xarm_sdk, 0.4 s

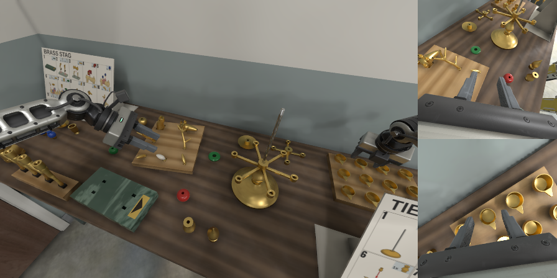R 564 -477 58, 32 -19 -93, -52 -85 0, 56. L 453 226 158, 14 -74 -66, -98 -19 0, 42. Base. Head 8 45. Camera 120 11 531, 70 10 -71, 14 -99 0
right.set_servo_cartesian([564.2, -477.4, 57.8, 180.0, -21.7, -31.4])
right.set_gripper_position(434)
left.set_servo_cartesian([452.7, 226.1, 158.0, -179.7, -49.0, -79.4])
left.set_gripper_position(322)
base.move(0.0, 0.0, 0.0)
head.move(8.0, 45.1)

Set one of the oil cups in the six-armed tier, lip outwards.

right.set_servo_cartesian([565.5, -477.8, 39.7, 180.0, -21.8, -31.3])
left.set_servo_cartesian([452.7, 226.0, 158.0, -179.7, -49.0, -79.4])
